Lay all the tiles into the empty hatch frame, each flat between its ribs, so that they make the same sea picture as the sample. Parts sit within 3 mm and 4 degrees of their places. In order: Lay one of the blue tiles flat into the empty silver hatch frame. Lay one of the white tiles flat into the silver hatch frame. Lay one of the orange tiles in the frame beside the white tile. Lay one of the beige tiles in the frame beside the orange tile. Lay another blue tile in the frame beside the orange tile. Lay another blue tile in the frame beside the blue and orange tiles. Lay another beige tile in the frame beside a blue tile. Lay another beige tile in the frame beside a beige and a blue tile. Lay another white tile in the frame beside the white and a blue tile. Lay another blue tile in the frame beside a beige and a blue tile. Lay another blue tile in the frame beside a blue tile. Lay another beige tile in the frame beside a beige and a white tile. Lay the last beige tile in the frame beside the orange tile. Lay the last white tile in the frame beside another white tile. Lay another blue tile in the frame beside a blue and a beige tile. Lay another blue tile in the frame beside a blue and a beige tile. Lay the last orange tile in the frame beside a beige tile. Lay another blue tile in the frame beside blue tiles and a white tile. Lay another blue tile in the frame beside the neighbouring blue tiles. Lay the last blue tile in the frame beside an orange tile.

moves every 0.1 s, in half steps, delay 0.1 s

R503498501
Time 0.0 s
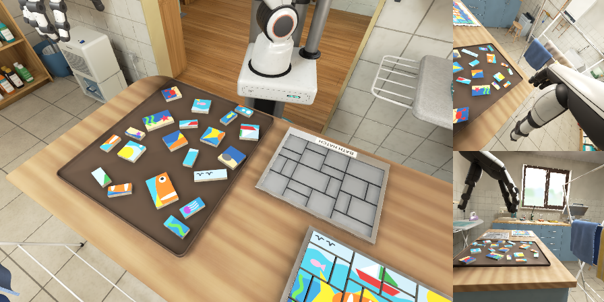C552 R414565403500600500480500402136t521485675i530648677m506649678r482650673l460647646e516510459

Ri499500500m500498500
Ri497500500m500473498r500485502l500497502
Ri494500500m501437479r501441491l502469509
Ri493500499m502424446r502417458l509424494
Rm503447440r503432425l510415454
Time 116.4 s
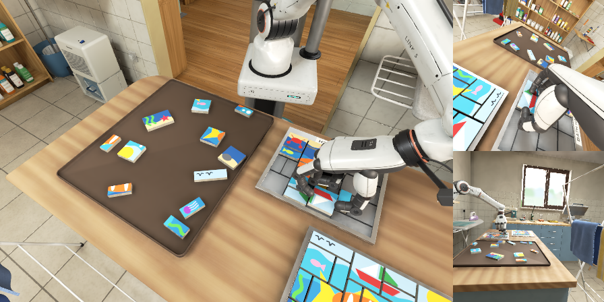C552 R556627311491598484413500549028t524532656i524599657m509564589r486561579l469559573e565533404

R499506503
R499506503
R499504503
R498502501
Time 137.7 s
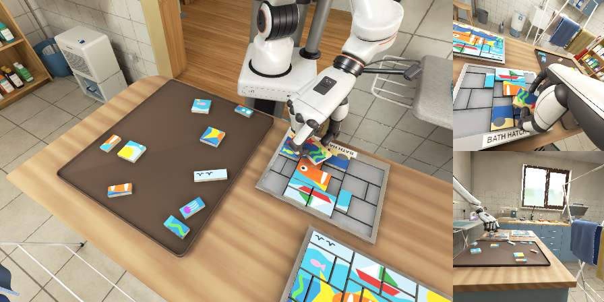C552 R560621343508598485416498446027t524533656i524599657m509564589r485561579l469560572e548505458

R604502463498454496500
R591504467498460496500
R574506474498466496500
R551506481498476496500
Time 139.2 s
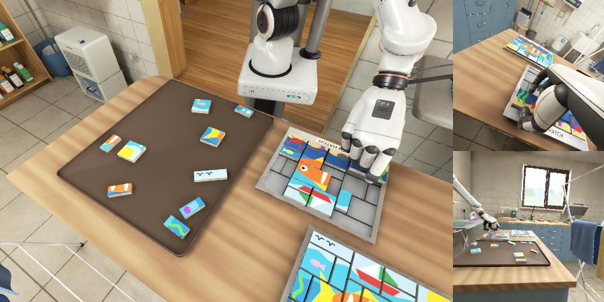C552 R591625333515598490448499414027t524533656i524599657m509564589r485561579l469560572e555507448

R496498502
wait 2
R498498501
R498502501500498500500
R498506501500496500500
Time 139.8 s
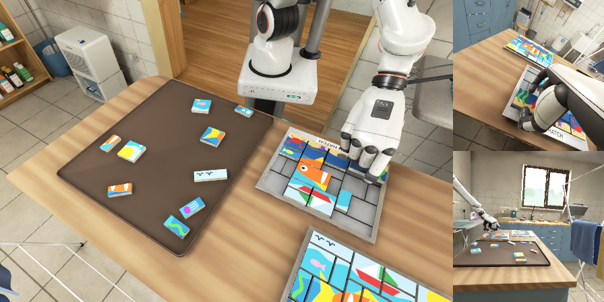C552 R590625333515598490448499414027t524533656i524599657m509564589r485561579l469560572e554507448

R499508503
R499508503
R498508501
R496508502
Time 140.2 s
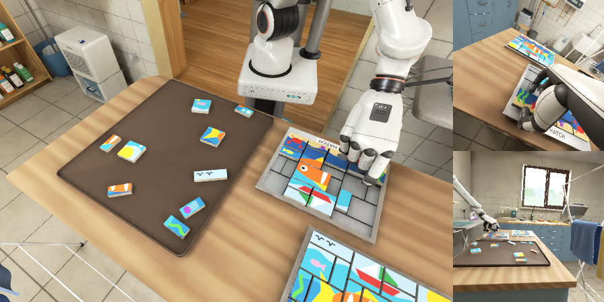C552 R591627333515598490450499414027t524533656i524599657m509564589r485561579l469560572e555507447

R496506502
hold
R498500501
hold
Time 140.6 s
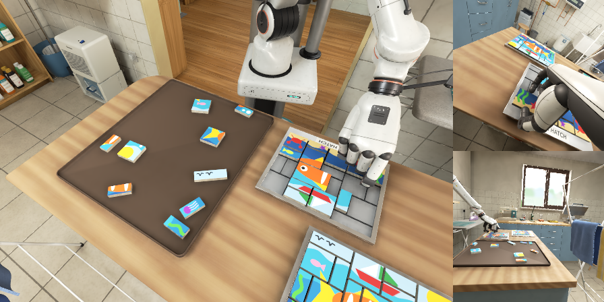C552 R590629333515598490450499414027t524533656i524599657m509564589r485561579l469560572e555507446

hold
Rt501512495i501489496
Rt500504499i500496499
Rt500500501i500501500
Rt499499503i500502500
Rt498499502
hold
Rt499500502
R499490503t498500502
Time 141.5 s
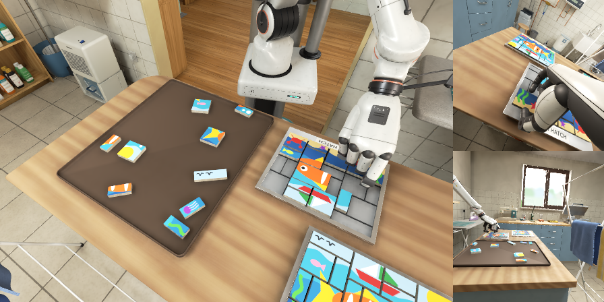C552 R590629333515598490450499414030t523531658i524601657m509564589r485561579l469560572e555507446

R499482503
R498486501t501499501i500502502m500499502r501499502l500499502
R498494501t502500497i499502502m500499508l499499502
Rm500499508r501497508l500497507
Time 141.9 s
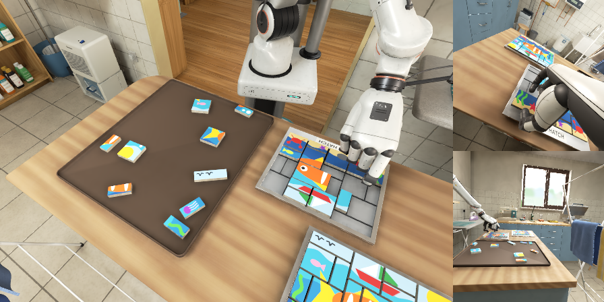C552 R590626333515598490450499414030t522531660i524602658m509563591r486561581l468559573e555507447

Rm500500509r500498505l500498504
R496496502m500500508r500496506l502498507
R487490502r500497505l502499506
R475486504m500500504
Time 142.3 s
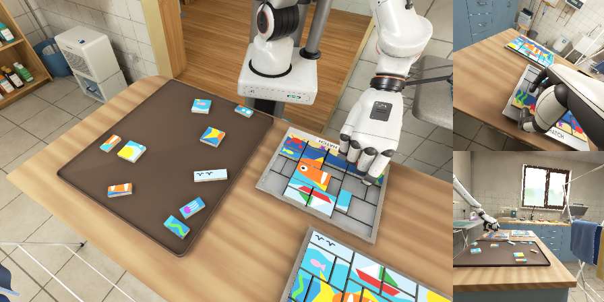C552 R590626333515598490450499414030t523531657i523603659m509562603r486556588l469556580e554507448

R452484507r500500503
R429486509500498500500r499501502l500500501
R407486511l500500501
R395490513r500501502
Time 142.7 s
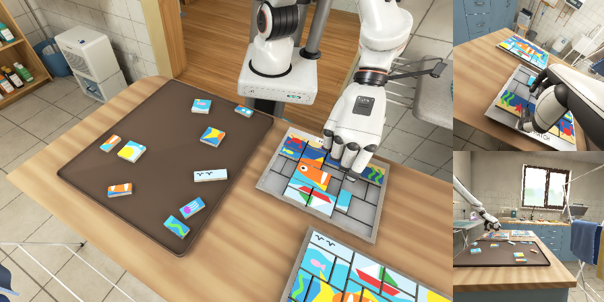C552 R580623334515598490450499413030t523531657i523603659m509562605r486556592l470556584e551506453

R390494513500498500500
R386496513r500501501
R392496512
R398496511
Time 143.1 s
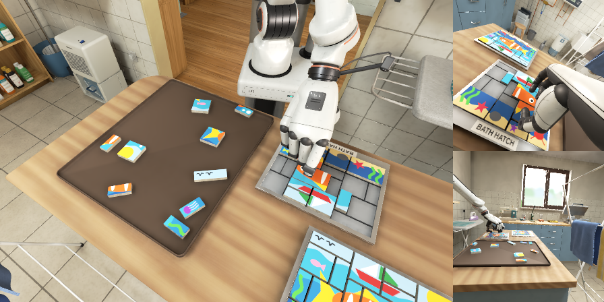C552 R553622337516598491452500412030t523531657i523603659m509562605r486557594l470556585e546505461

R409498510499500503500
R417498509
R424498509
R430498508501500502500
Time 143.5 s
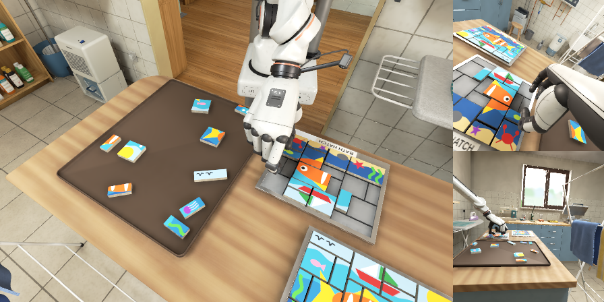C552 R536622339516598490452499412030t523531657i523603659m509562605r486557594l470556585e545504463

R437498508
R437498508501498502500
R439498508
R439498508
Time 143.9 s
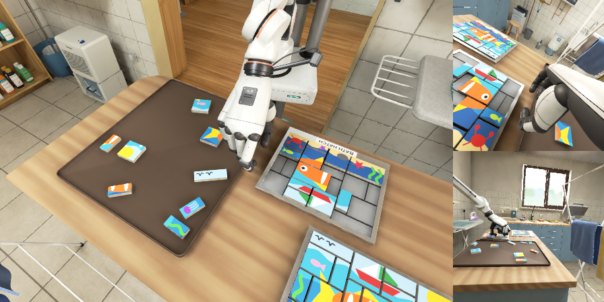C552 R520622341516598491453500412030t523531657i523603659m509562605r486557594l470556585e544504462

R435500508
R430500509
R426500509
R418500510499498503500
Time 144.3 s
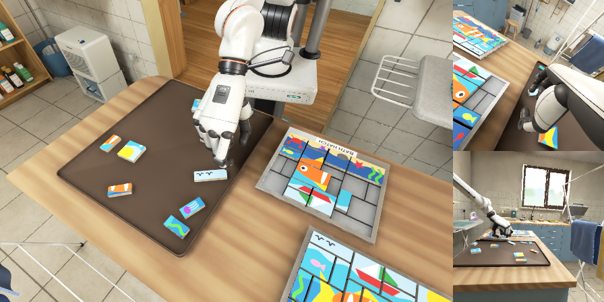C552 R506622342516598491453500412030t523531657i523603659m509562605r486557594l470556585e542505460

R410500512
R401500512
R395500513501498502500
R390500513
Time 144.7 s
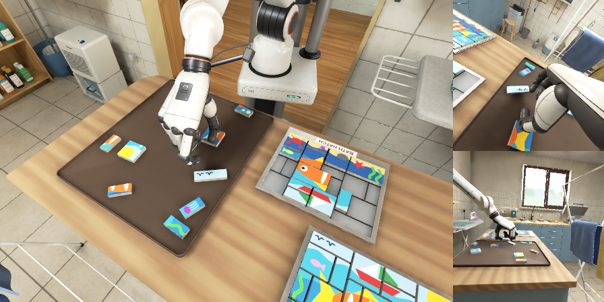C552 R485622345516598491455499411030t523531657i523603659m509562605r486557594l470556585e537505455

R387498512
R387500512
R388502514501498502500
R392504512
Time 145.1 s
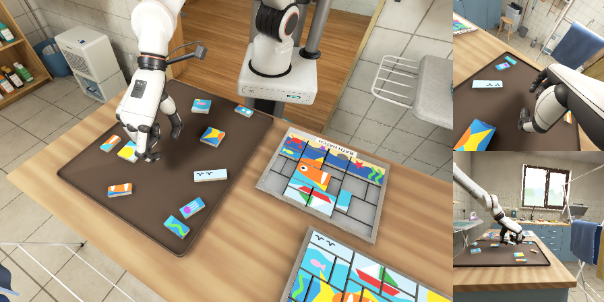C552 R460622347516598492456500410030t523531657i523603659m509562605r486557594l470556585e526508448

R404508510
R424512509499500503500
R447512507
R471512504
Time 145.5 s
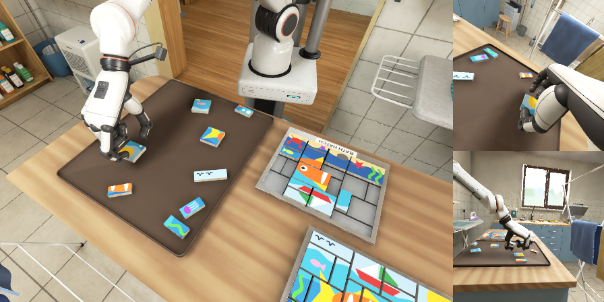C552 R441624349516598492457500410030t523531657i523603659m509562605r486557594l470556585e514514442

R487510502
R498504501
hold
hold
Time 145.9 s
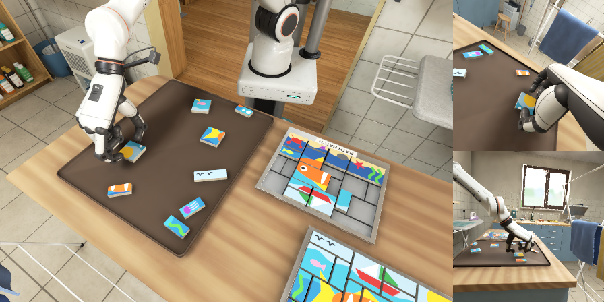C552 R437627350516598492457500410030t523531657i523603659m509562605r486557594l470556585e510515441

hold
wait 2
R505498502
hold
hold
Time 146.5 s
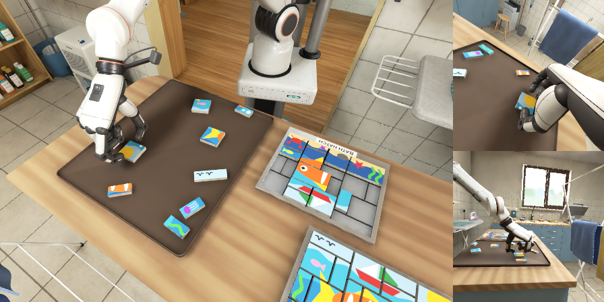C552 R437627350515598492457499410030t523531657i523603659m509562605r486557594l470556585e511515441

hold
R503504501
R504508500
R505510502
R504510503
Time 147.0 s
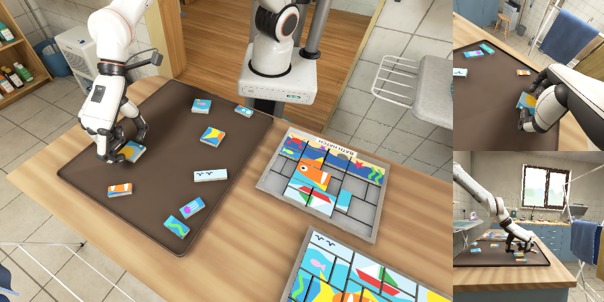C552 R438628350515598492457499410030t523531657i523603659m509562605r486557594l470556585e511515441

R501510502
R501506502
hold
hold
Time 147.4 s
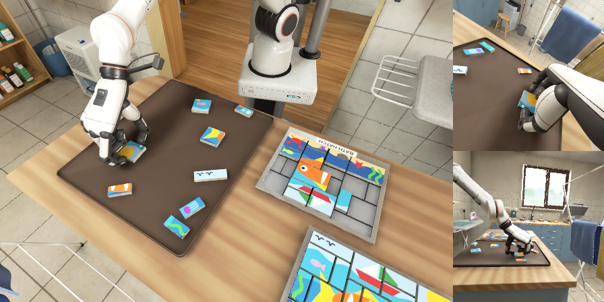C552 R438630350515598492457499410030t523531657i523603659m509562605r486557594l470556585e510516440

Rt500502497i500497497
Rt501505497i501495497
Ri501495498
Rt499498502i500499500
Rt500503500i501495498m500499498r500500498l500500499
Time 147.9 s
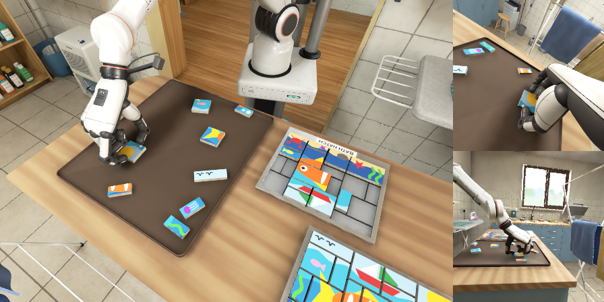C552 R438630350515598492457499410027t524533655i523600656m509562605r486557594l470556585e510516440

Rt500508499i501491497m500499495r500500496l501500496
Rt501510498r500500496
Rt501511497i502490497m500500495r500500496l501501496
Rt501511496m500500495r500500496l501501496
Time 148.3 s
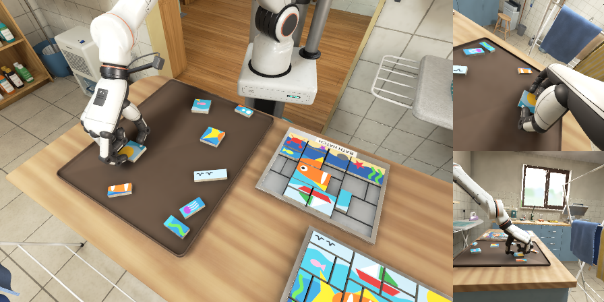C552 R438630350515599492457499410027t523532656i523599656m509561601r486557590l470556581e510516440

Rt501512496i502489496r500501496
Ri501488496m500500496r500501496l500501497
R500496500t501512496m500500496r500501496l500501497
R500484500
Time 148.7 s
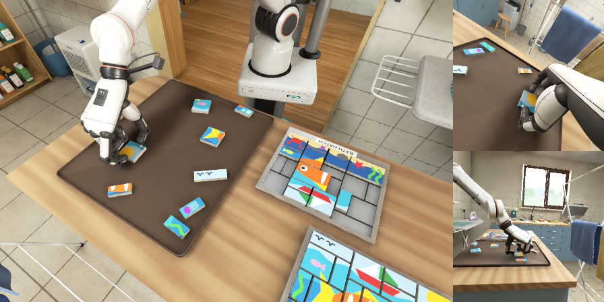C552 R438630350515598492457499410026t523533656i524600657m509562596r486557585l470557577e510516440

R503472501m500501496r499501497l500501497
R513466498
R525470496m500501497r499502498l500501498
R546474490500502500500
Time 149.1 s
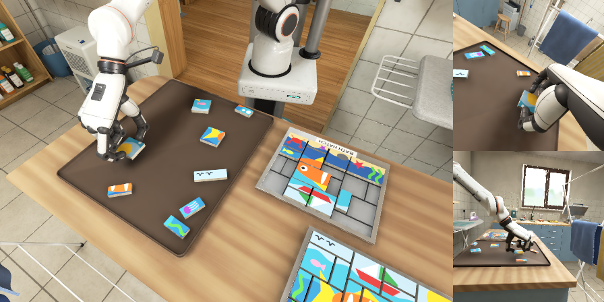C552 R439625350515598492457499410027t524533656i523599657m509562591r486558581l469559573e512514442

R568480483
R590486479m500501500r500502499
R604492476500502500500
R610496473
